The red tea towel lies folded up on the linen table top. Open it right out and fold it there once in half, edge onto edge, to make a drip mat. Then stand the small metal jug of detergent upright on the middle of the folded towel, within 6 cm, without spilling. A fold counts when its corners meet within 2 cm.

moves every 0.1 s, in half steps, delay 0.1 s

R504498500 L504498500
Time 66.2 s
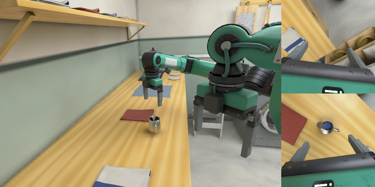C519 R512584450501600500553500415110e574550517 L543559331500600500553500415110e623517284

R503502498501516502500
R500510496503542505496
R500516496505560509500
R500516496505564509500
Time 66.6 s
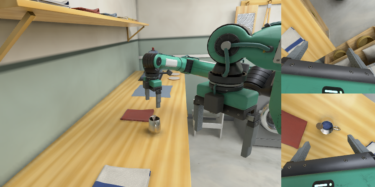C519 R512586450498600502535502406106e574550517 L543559331500600500553500415110e623517284

R498514497503564510500
R497516499505564509497
R500516500505564509500
R502516499505564509500
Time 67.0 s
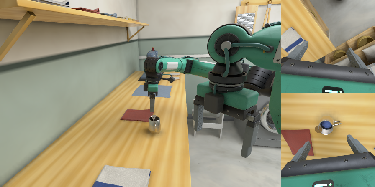C519 R511590450494600508488507401103e573550517 L543559331500600500553500415110e623517284

R504516500503562510500
R507516500503562510496
R507516500505564509500
R509516499505564509500
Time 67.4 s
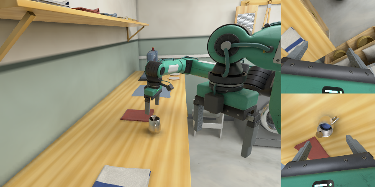C519 R512594450493599514444508417099e572550516 L543559331500600500553500415110e623517284

R508516498505564509500
R508514498505564509497
R508514498505564509500e490484490
R509516499503564510500
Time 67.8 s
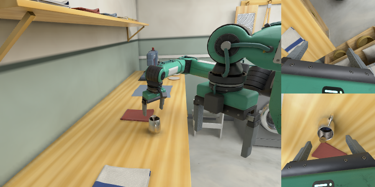C519 R513598450495598521412506452096e570549514 L543560331500600500553500415110e623517284

R509516499503564510500
R510516497505564509500
R507512496504548507500
R505504497502522503497
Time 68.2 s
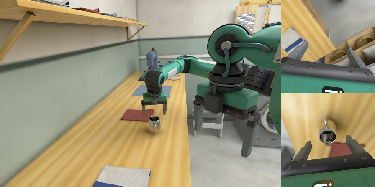C519 R514602449500597526400500497096e568547512 L543559331500600500553500415110e623517284

R504498500500504500497
hold
hold
hold
hold
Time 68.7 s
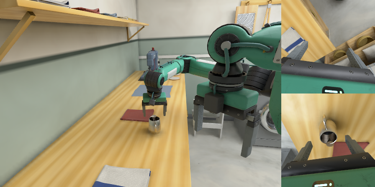C519 R514602449501597526400500502093e567547511 L543559331500600500553500415110e623517284

hold
R504496500
R506494499
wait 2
R503502501
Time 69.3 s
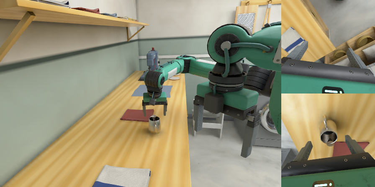C519 R515602449501597526400500502093e567547511 L543559331500600500553500415110e623517284

R503522505
R504544511
R505556516
R503558517
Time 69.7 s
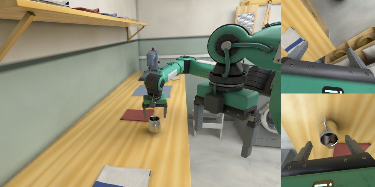C519 R515607450501597526400500502093e568549512 L543559331500600500553500415110e623517284

R504556514
R504552514e500522504
R503532510e501516502
hold
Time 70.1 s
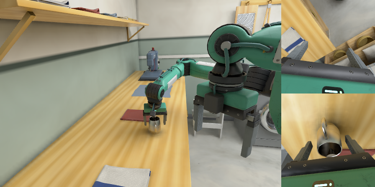C519 R515619454501596526400500502093e569553514 L543559331500600500553500415110e623517284

hold
R503496498500500500486 L503498498
hold
hold
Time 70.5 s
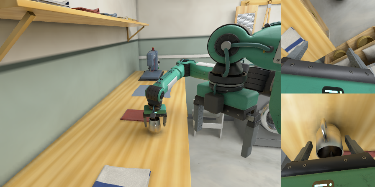C519 R515621454501597526400500502081e569553514 L543559331500600500553500415110e623517284

hold
R502498499500500500486
hold
R503498501
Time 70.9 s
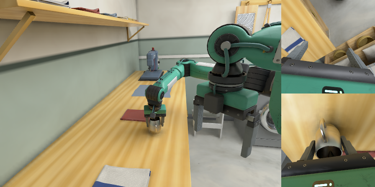C519 R515621454501597526400501502067e569553514 L543559331500600500553500415110e623517284

R503498501499500503490
R503500501500500500490
R503500501500500500490
hold
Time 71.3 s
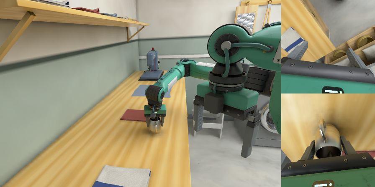C519 R515621454501597526400500502067e569553514 L543559331500600500553500415110e623517284

hold
hold
hold
R503480501
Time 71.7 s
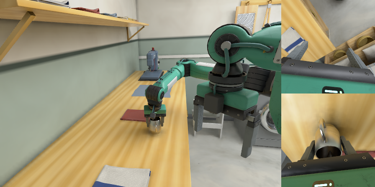C519 R515621454501597526400500502067e569553514 L543559331500600500553500415110e623517284

R503462501
R503450498
R503450498
R503466498
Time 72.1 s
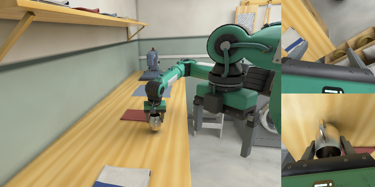C519 R515614454500597526400500502067e570553515 L543559331500600500553500415110e623517284

hold
hold
hold
R516496537
R533496573
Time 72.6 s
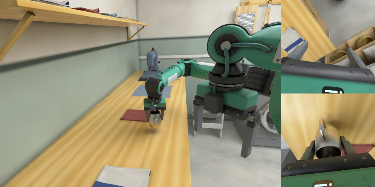C519 R515611454501597526400500502067e570553515 L543559331500600500553500415110e623517284

R541496592
R540496593
R538498589e576552539
R538498586e575548533
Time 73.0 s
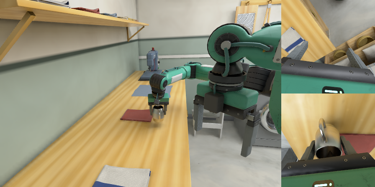C519 R522611472500597525400500501067e586562525 L544559331500600500553500415110e623517284

R538498586e575526531
R540498590e577500530
R540496590e579482529
R537494589e579472526
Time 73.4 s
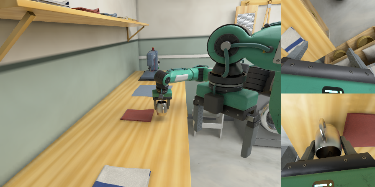C519 R529611491501597526400500501067e603569533 L543560331500600500553500415110e623517284

R536494587e576474521
R537496587
R537502587
R536506586
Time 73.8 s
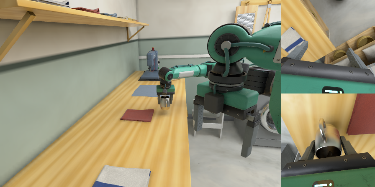C519 R537611510500597526400500501067e620564537 L543559331500600500553500415110e623517284

R528514572
R520522558e533508502
R515530547
R512530541
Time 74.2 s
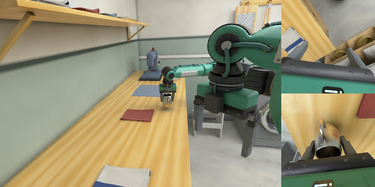C519 R543615526500597526400500501067e632565538 L544559331500600500553500415110e623517284

R510518525
hold
hold
hold
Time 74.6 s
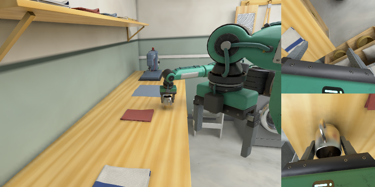C519 R544619532500597526400500502067e635565538 L543559331500600500553500415110e623517284

hold
R503500501
R503504501
R502504499
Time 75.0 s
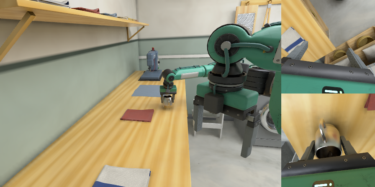C519 R544619532500597526400500502067e635565538 L543559331500600500553500415110e623517284

R502504499
R503504498
R503496498
hold
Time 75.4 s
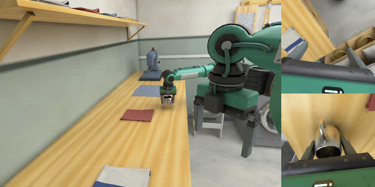C519 R544621532501597526400500502067e634565538 L544559331500600500553500415110e623517284

hold
hold
hold
hold
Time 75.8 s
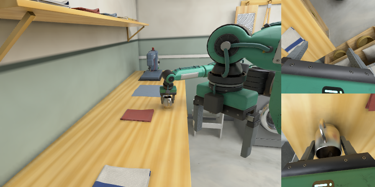C519 R544621531501597526400500502067e635565538 L543560331500600500553500415110e623517284

R503496501500500500510
R503496501500500500504
R502496499500500500515
hold
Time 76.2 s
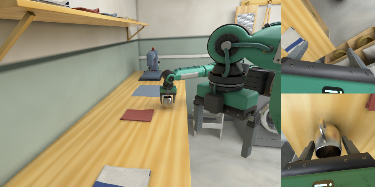C519 R544620532501597526400500502074e635565538 L543559331500600500553500415110e623517284

hold
hold
R503486498
R503454489
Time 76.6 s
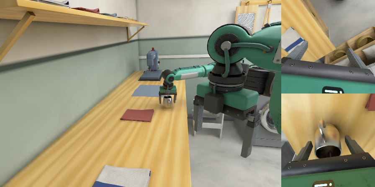C519 R544620531501597526400500502092e634565538 L543559331500600500553500415110e623517284

R502424480
R503412477e488458503
R502422480e489440502 Le496504505
R502456487e491460501
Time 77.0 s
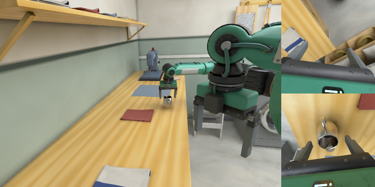C519 R544607528500597526400500502092e634561538 L543560331500600500553500415110e623518284

R501486495e496488500
Re496498500
hold
hold
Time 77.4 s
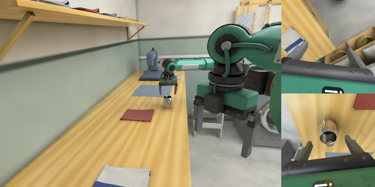C519 R544602527501597526400500501092e633556538 L543560331500600500553500415110e623517284

R473494469500506500494
R443492441501510502488
R426494427500510500500
R427496429500510500494e399506484
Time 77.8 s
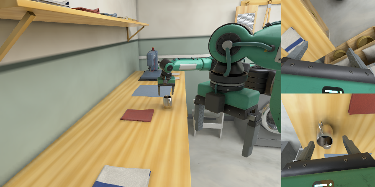C519 R538601521501597526400500505080e624555538 L544559331500600500553500415110e623517284

R430500430500510500500
R433504432501510502496
R436512433501510502500
R437518435498508501495
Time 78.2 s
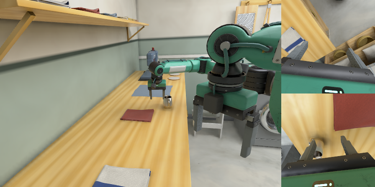C519 R522602506504596526401500513070e603556533 L543560331500600500553500415110e623517284

R436524437498508501500
R438526441501508502495
R440528440501508502500
R445526441500508500500
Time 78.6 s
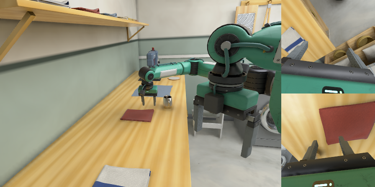C519 R508607493505597526402500519060e586556526 L543559331500600500553500415110e623517284

R467516463
R490504487
R503496501499500503500
hold
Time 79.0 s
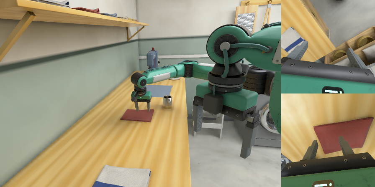C519 R500612485507596526403500523060e576557520 L543560331500600500553500415110e623517284

R503500501
R503522501
R501544502
R502554503
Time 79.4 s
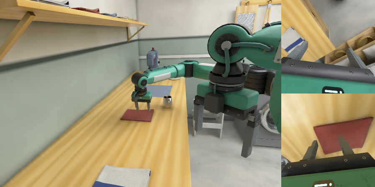C519 R500613485506597525403500523060e577557520 L543559331500600500553500415110e623517284

R502550503
R503530501
hold
hold
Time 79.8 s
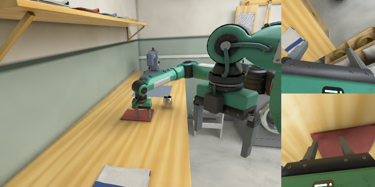C519 R500624486506597525403500523060e576557519 L543559331500600500553500415110e623517284

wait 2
R503498501
R503500501
R503502501
R503502498
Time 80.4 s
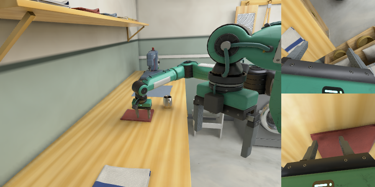C519 R500624486506597525403500523060e576557519 L543559331500600500553500415110e623517284

R503502498
R502502499
R503504501
R503504501
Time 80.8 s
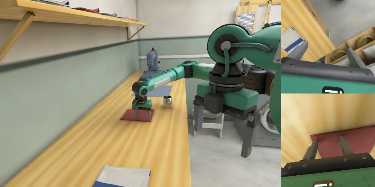C519 R500625486506597525403500523060e576558519 L543559331500600500553500415110e623517284

R502502499
R502502499
R503504498
hold
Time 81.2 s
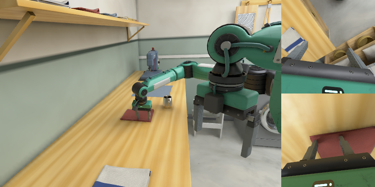C519 R500626486506597525403500523060e576558519 L543559331500600500553500415110e623517284

R502502499
R503504501
R503504501
R502498499
